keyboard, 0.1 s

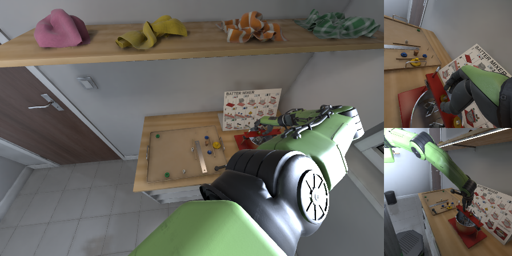R 431 654 475, -1 100 0, -70 -1 71, 30, tips 15 24 124, 24 69 125, 6 69 125, -10 40 66. Base. Head -41 53. Camera 824, 0 80 61, 100 0 0

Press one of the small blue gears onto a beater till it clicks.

> r3 q1 x1
